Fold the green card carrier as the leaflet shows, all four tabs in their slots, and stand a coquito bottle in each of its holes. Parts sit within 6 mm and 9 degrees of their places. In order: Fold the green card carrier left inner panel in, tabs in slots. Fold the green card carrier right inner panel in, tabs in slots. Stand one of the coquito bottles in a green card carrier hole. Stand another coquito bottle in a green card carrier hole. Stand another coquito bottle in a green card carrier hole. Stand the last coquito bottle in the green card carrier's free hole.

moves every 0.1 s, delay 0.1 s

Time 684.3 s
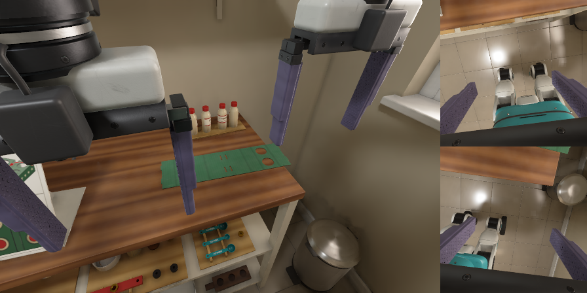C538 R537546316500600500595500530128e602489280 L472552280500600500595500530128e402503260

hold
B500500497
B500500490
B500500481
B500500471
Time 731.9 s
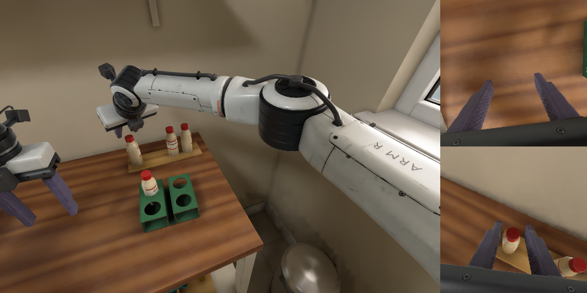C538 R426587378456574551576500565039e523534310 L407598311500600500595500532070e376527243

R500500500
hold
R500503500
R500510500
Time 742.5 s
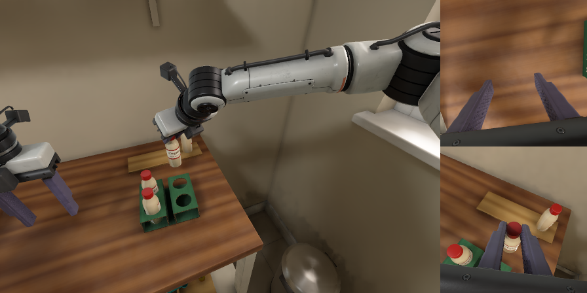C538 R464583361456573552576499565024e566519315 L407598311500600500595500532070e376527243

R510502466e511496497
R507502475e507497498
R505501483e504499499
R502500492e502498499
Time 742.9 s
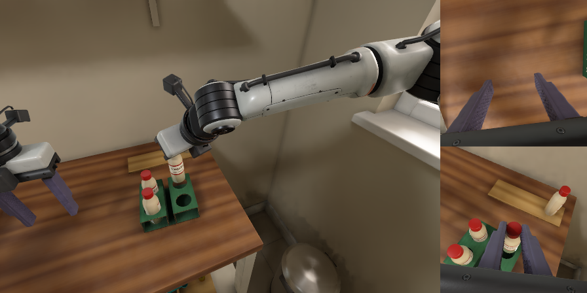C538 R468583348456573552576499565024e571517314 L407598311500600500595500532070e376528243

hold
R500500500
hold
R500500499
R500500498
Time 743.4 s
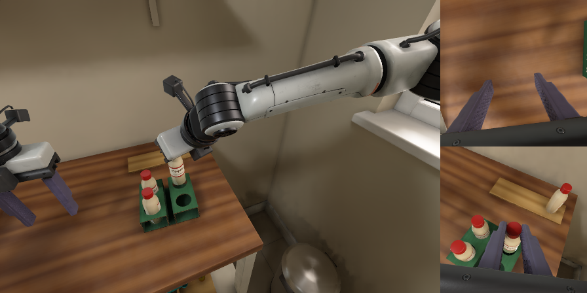C538 R469583346456573552576500565024e572517314 L407598311500600500595500532070e376527243

R501501498
R501505498
R501509499
R500514500
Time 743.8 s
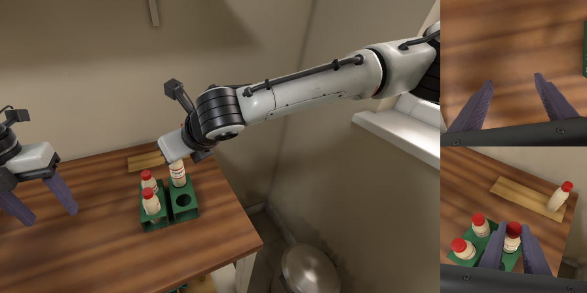C538 R469585346456574552576500565024e572517314 L407598311500600500595500532070e376527243

R500517500
R500519500
R500519500
R500515500
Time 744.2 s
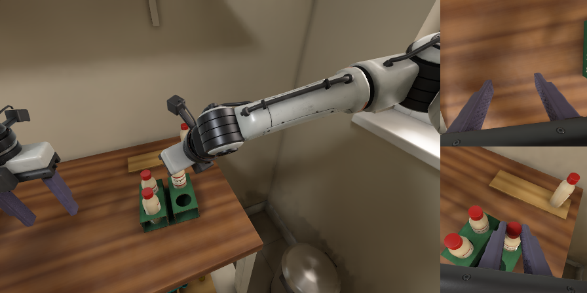C538 R469593346456573551576500565024e571522315 L407598311500600500595500532070e376527243

R500510500
hold
hold
hold
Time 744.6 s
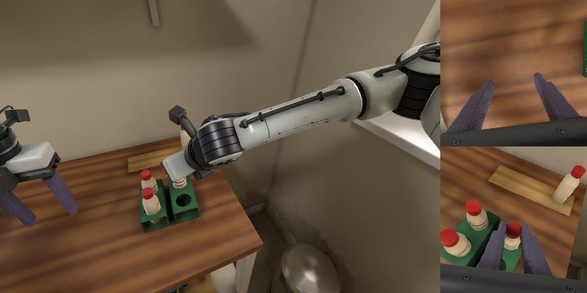C538 R469597346456573551576500565024e571525316 L407598311500600500595500532070e376527243

hold
R500500500500500500515
hold
hold
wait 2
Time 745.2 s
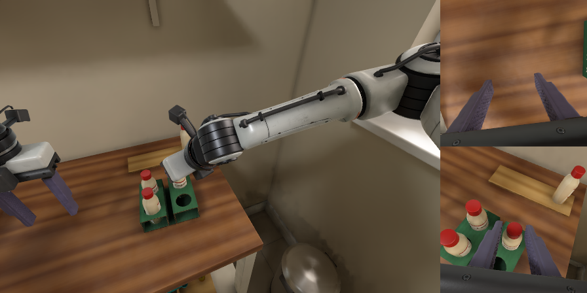C538 R469597346456573551576500565039e570525316 L407598311500600500595500532070e376527243

hold
R501499500
R500491500e500491498
R500482502
R499476512
R499476525
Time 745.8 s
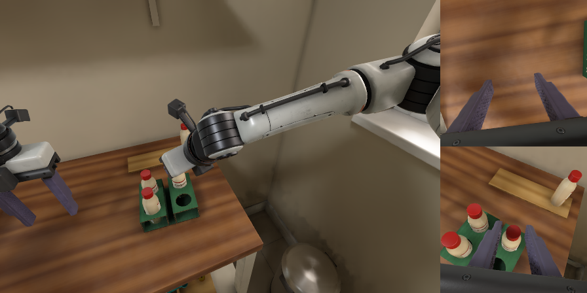C538 R469592346456573552576500565039e571522315 L407598311500600500595500532070e376527243

R499485537
R498496545e497500501
R498502548
R498502548
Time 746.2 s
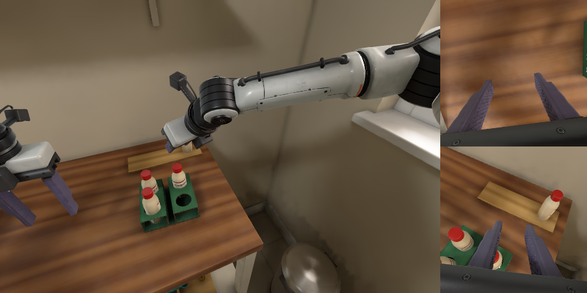C538 R468586361456574551576500565039e571520315 L407598311500600500595500532070e376527243

R498501548
R498501548
R499502543e484510503
R499502537e482510503
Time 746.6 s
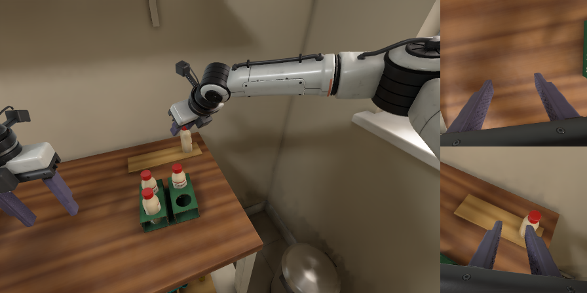C538 R467587382456574551576500566039e565525317 L407598311500600500595500532070e376527243

R499501528e485509502
R499501519
R499500510
hold
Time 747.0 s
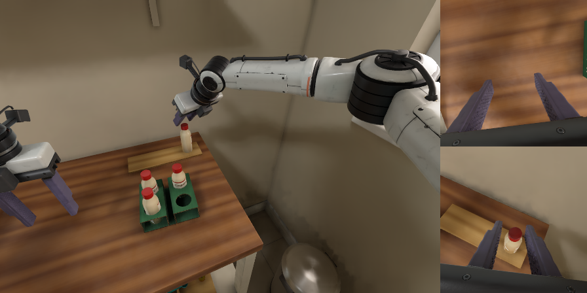C538 R467587395456574551575500566039e558528317 L407598311500600500595500532070e376527243

hold
hold
R501507500
R501513500
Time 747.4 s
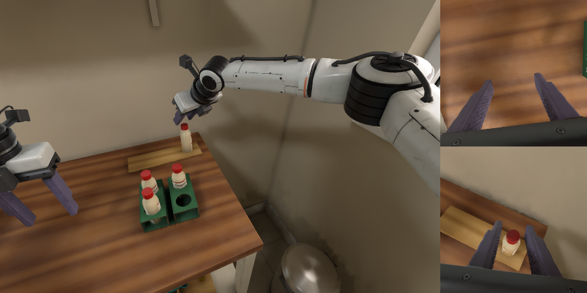C538 R467587396456574551576500565039e557529318 L407598311500600500595500532070e376527243

R501517500
R500515500
R500512500
R500507500
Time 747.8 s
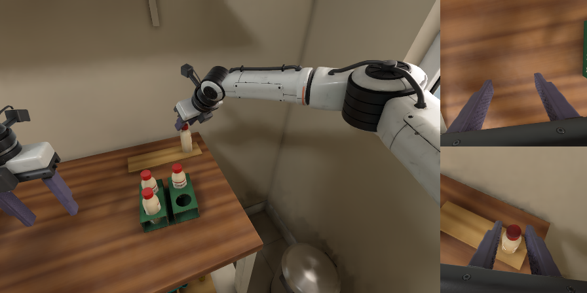C538 R467593396456574551576500565039e557532318 L407598311500600500595500532070e376527243

hold
hold
hold
R500500500500500500461
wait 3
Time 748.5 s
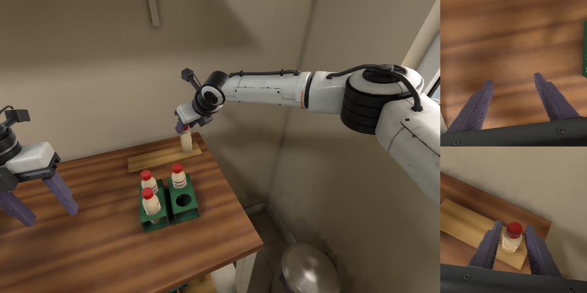C538 R467595396456573551576500565039e557533318 L407598311500600500595500532070e376527243

hold
hold
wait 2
R500495500
R500486500
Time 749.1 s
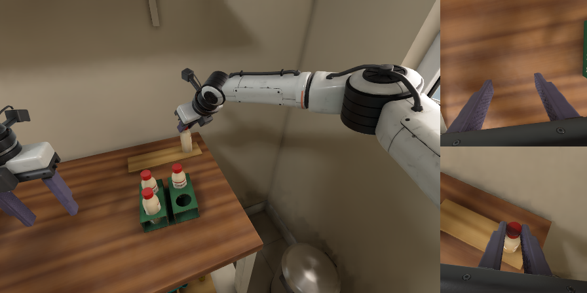C538 R467595396456574551576500565024e557533318 L407598311500600500595500532070e376527243

R501473496e505483498
R503464487
R507469475
R511484462
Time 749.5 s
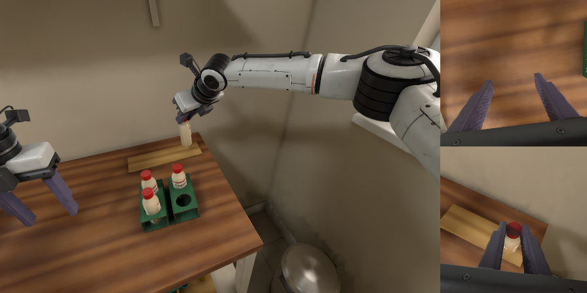C538 R468583392456573552576499565024e560527317 L407598311500600500595500532070e376527243

R514496455
R515500452e530487492
R514501452e527487491
R514501452
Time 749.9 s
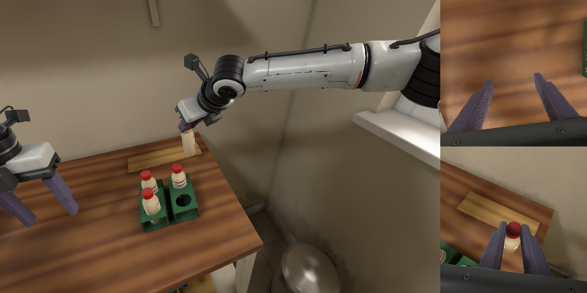C538 R474581372456573552576499565024e573520314 L407598311500600500595500532070e376527243

R514501452
R514501452
R512501452e515495493
R507501452e507493495
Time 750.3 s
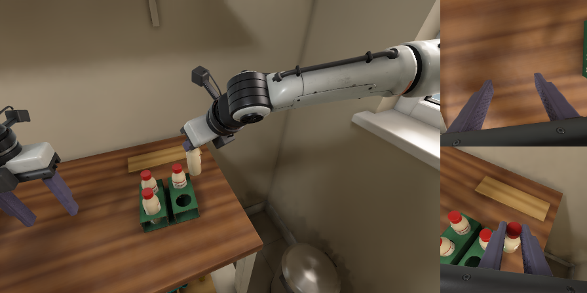C538 R480581351456573552576499565024e583518311 L407598311500600500595500532070e376527243

R497503457
R485504467
R479505478
R482503486
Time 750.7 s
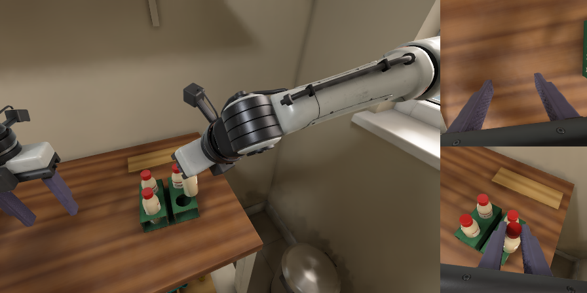C538 R477583335456573552576499565024e581515311 L407598311500600500595500532070e376527243

R489501492
hold
hold
hold
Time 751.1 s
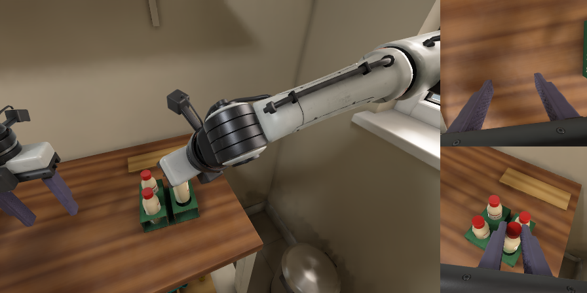C538 R473583332456574552576500565024e574515312 L407598311500600500595500532070e376527243

R501500498
R501501498
R501505499
R501509499
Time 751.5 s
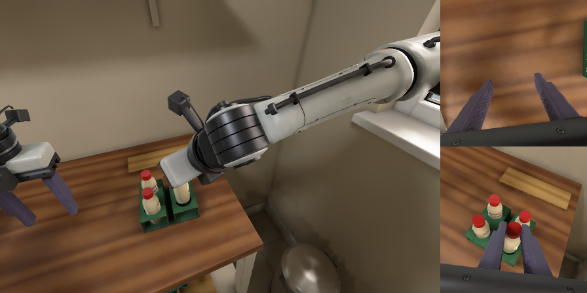C538 R474584331456573552576500565024e575515313 L407598311500600500595500532070e376527243

R500514499e496504502
R500517500
R500519500
R500519500
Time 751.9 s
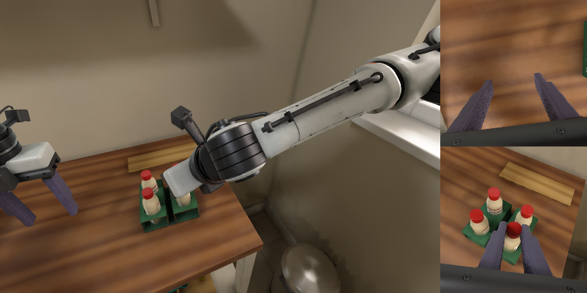C538 R474591331456574552576500565024e573518314 L407598311500600500595500532070e376527243

R500515500
R500510499
R500505499
hold
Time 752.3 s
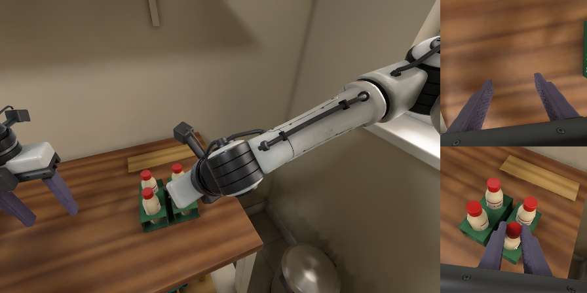C538 R474597331456573551576500565024e572523315 L407598311500600500595500532070e376527243

hold
R500500500500500500516
hold
hold
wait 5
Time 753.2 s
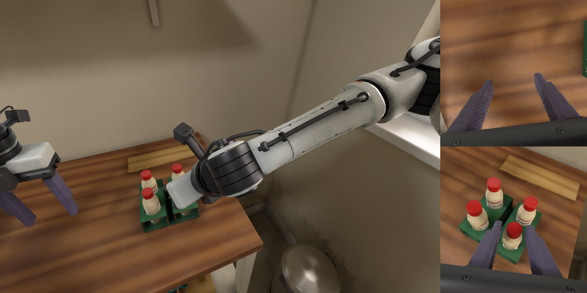C538 R474597331456573551576500565040e572523315 L407598311500600500595500532070e376527243

R500496500
R500488500
R503479498499500499500
R508472492496500497500e507475491
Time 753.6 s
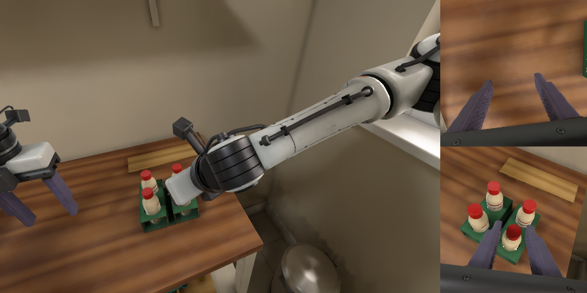C538 R474593331456574551576500565040e573522315 L407598311500600500595500532070e376527243

R512473486493500494500
R516483481491500492500
R519491479490500490500
R519494478489500490500
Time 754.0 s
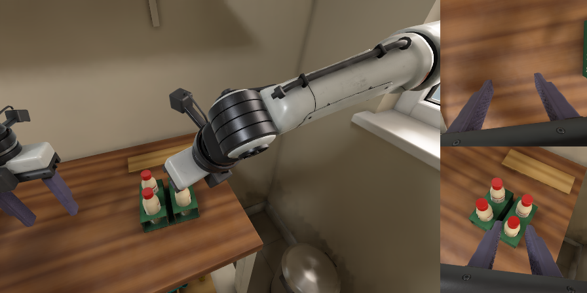C538 R480584324463583543576500566040e576512311 L407598311500600500595500532070e376527243

R518494479489500491500
R516495481490500492500
R513496484493500493500
R510497489495500495500
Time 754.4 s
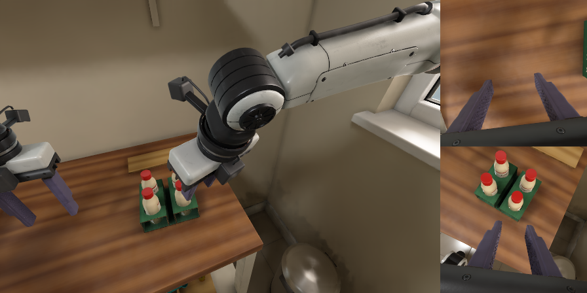C538 R487581315474592530575500566040e578508309 L407598311500600500595500532070e376527243

R506498493496500497500
hold
hold
hold
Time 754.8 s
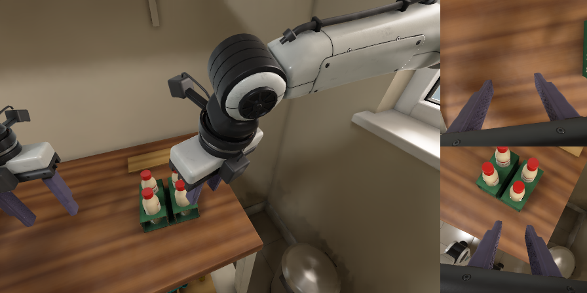C538 R489580313478594526575500566040e578507308 L407598311500600500595500532070e376527243

hold
hold
hold
hold
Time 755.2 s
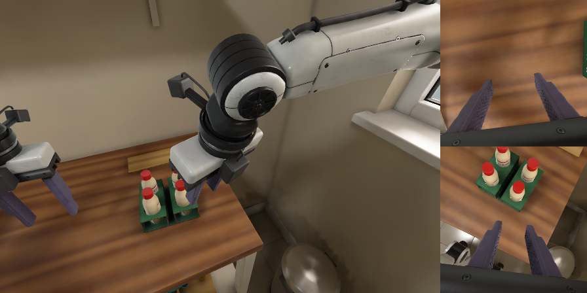C538 R489580313478594526575500566040e578507308 L407598311500600500595500532070e376527243

hold
hold
hold
hold
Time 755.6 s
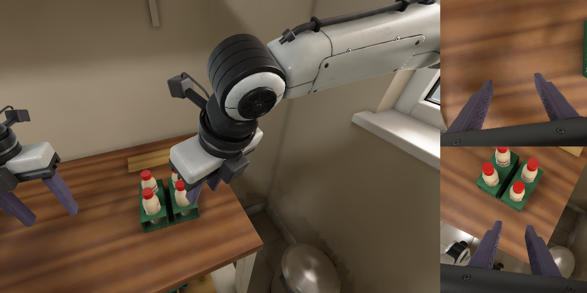C538 R489580313478594526575500566040e578507308 L407598311500600500595500532070e376527243

done
